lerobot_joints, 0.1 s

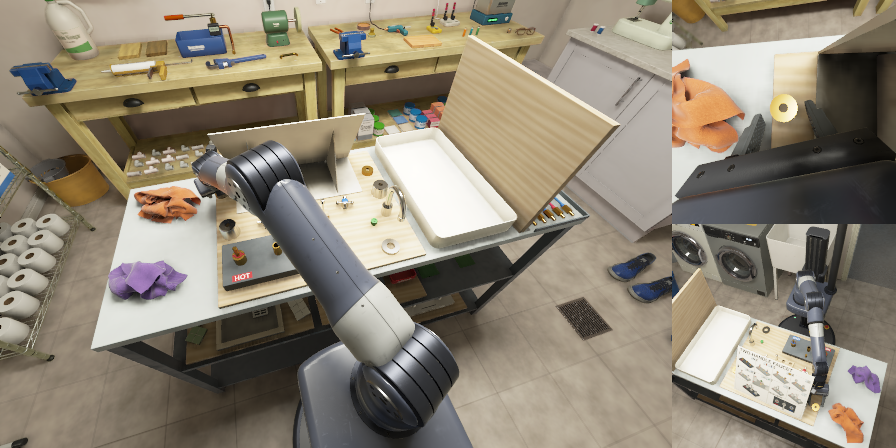R joints -26 67 47 -12 34 20, 739 304 45, 55 14 -83, 25 -97 0, 60. Torso joints 523. Base. Head -17 52. Camera 14 132 682, 59 -18 -79, -30 -96 0
{"j1.pos": -26.0, "j2.pos": 66.6, "j3.pos": 46.7, "j4.pos": -12.1, "j5.pos": 33.5, "j6.pos": 19.7, "grip.pos": 54, "t1.pos": 523.4, "forward.pos": 0.0, "left.pos": 0.0, "turn_left.pos": 0.0, "pan.pos": -17.2, "tilt.pos": 51.7}

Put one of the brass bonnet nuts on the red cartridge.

{"j1.pos": -25.8, "j2.pos": 69.0, "j3.pos": 44.3, "j4.pos": -12.0, "j5.pos": 33.1, "j6.pos": 19.5, "grip.pos": 54, "t1.pos": 523.5, "forward.pos": 0.2, "left.pos": -0.2, "turn_left.pos": 0.0, "pan.pos": -17.2, "tilt.pos": 51.7}
